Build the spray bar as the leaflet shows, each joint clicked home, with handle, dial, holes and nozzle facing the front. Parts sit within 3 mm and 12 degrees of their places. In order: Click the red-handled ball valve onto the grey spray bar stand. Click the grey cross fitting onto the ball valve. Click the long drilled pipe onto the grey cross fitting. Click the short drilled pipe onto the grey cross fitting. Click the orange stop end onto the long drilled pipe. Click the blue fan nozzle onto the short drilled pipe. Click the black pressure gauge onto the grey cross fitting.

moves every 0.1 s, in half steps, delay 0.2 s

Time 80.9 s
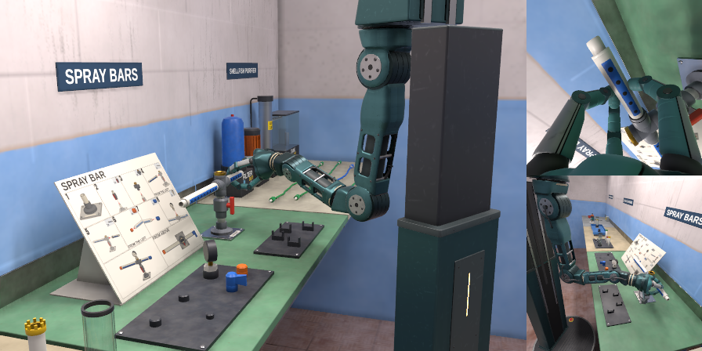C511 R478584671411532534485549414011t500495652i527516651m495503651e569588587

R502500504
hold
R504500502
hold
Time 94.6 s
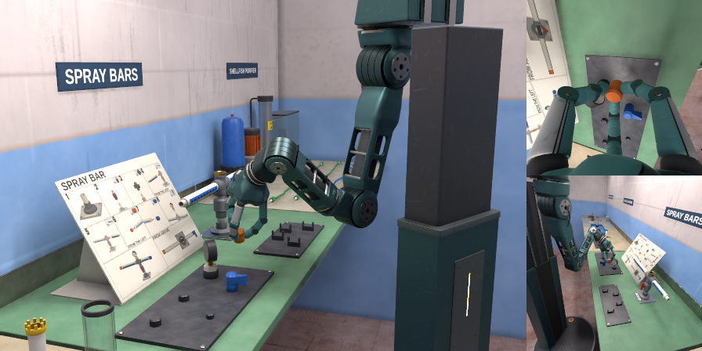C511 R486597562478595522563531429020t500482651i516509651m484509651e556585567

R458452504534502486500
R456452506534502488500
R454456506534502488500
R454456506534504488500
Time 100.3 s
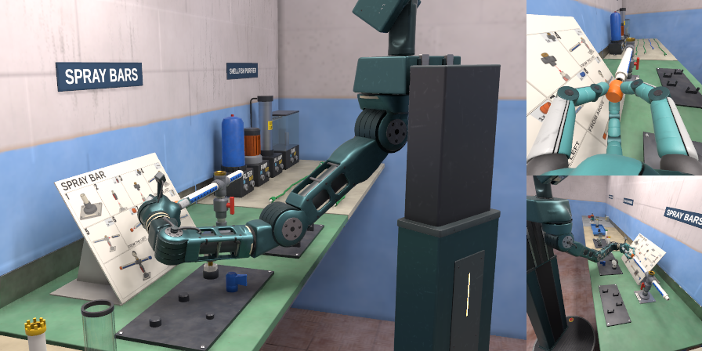C511 R446587579511509599583555486020t500482651i516510651m484509651e513590549

R508498518m534478471
R506498514m534478472
R504500514m534478472
R504500512m534478471
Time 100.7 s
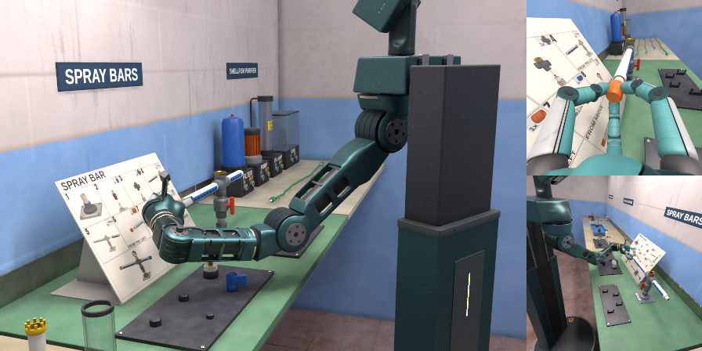C511 R447587582510508599582556487020t500482651i516510651m484509651e515594551

Rm534478471
Rm534478471
Rm534478472
R500500500m534478472
R502500504m534478471
R504500510m534478471
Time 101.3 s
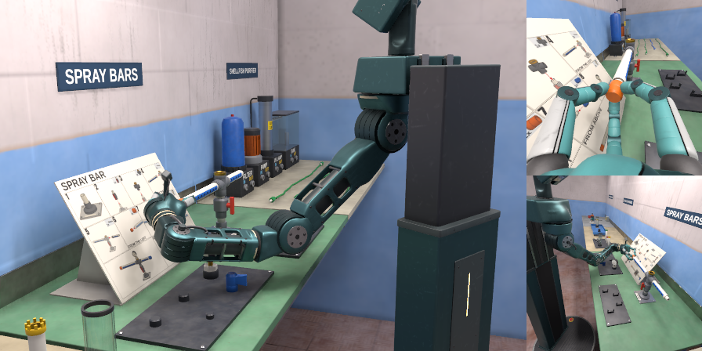C511 R448587584510508599582556487020t500482651i516509651m484509651e516596552

R506500518m534478471
R508500520m534478472
R508500520m534478472
R508500526500500500500i467481474m534478471
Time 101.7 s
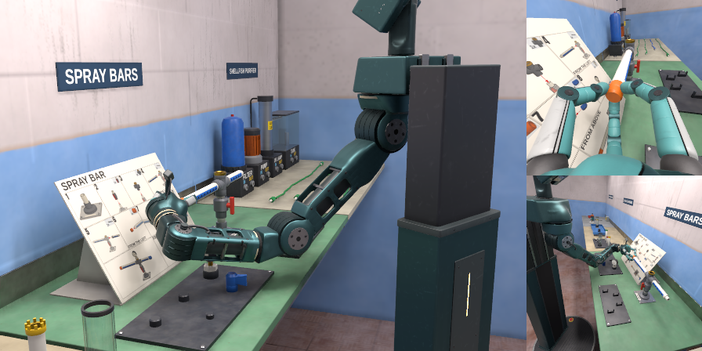C511 R448587586510508599582556488020t500482651i516509651m484509651e517597553

R508500528m534478472
R510500528m533478473
hold
R508502528
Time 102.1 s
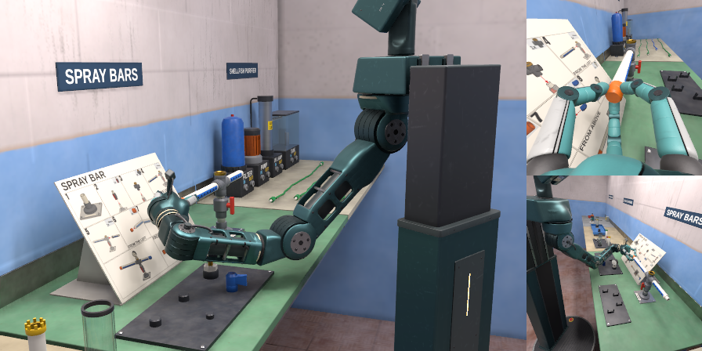C511 R449587586508508599582557489020t500482651i516509651m484509651e519600555

hold
R508500526
R504500518
R502502508
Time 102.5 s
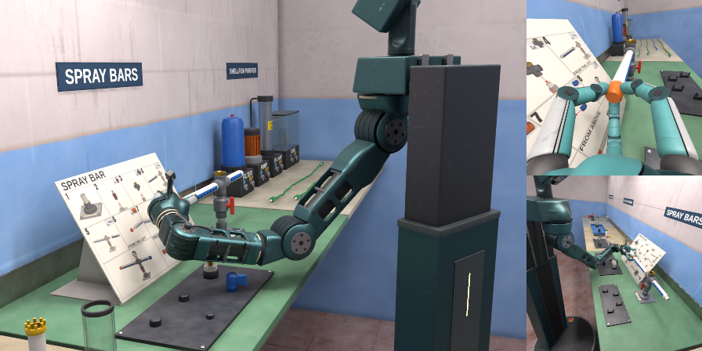C511 R449587586508508599582557489020t500482651i516509650m484509651e519600555

R500500500
R498500494
hold
R498500496
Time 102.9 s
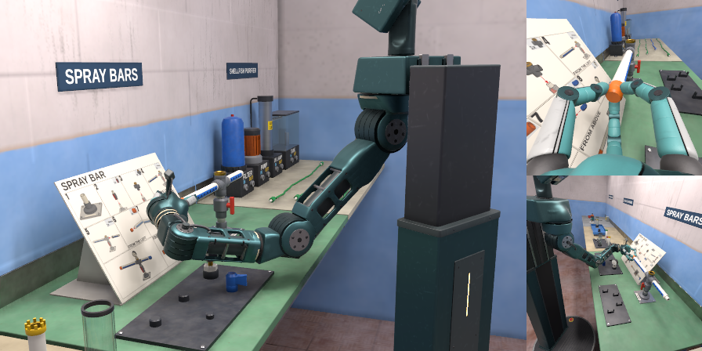C511 R449587586509508599581557488020t500482651i516509651m484509651e518598554

hold
hold
hold
R500500500t500522488i473485482m527484482
R500500500500500500500t500508496i490494495m510494495
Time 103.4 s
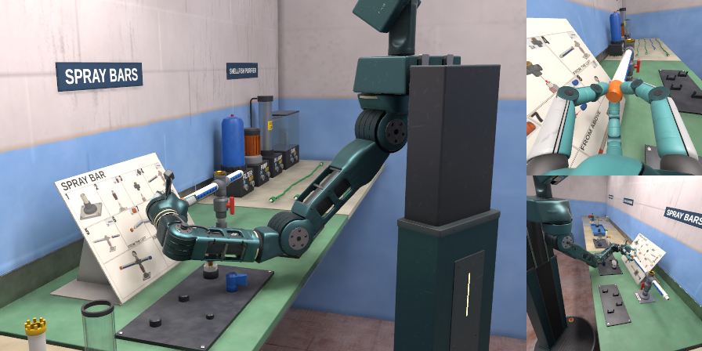C511 R449587586510508599581557487020t500482651i516509651m484509651e517597553

Rt500499500i501500500m500500501
R500500502t500499500m499500500
Rt500499500i501501500m499501500
Rt500499499i501501499m499501499
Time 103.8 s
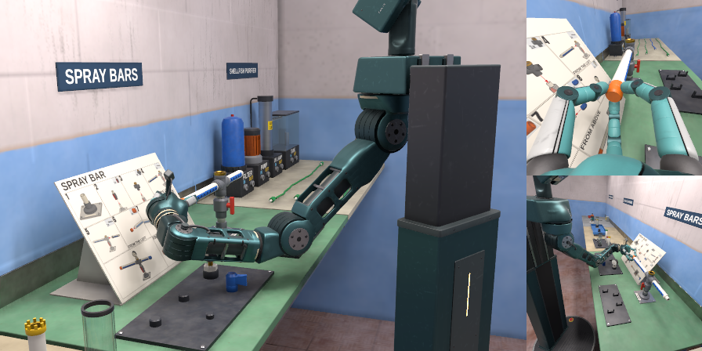C511 R449587586510508599581557487024t500480652i518510652m482510652e517598553

R500500500t500494500i505503500m496503500
Rt500491500i507504500m493504500
Rt500493501i505503501
Rm496502501
R500500498t500498501i502501501
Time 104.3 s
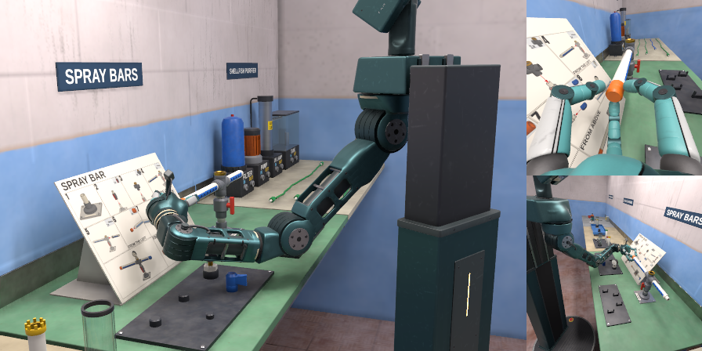C511 R448587586510508599582557487035t500474652i523513651m478513652e517598554

R498498482
R496496464
R496494450
R496496444
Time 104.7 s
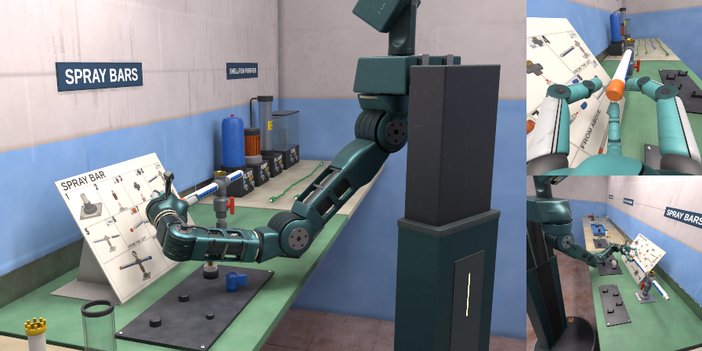C511 R448587585510508599582557487043t500470653i526515652m474515653e517597553

R496496450
R496496464
R498498480
hold
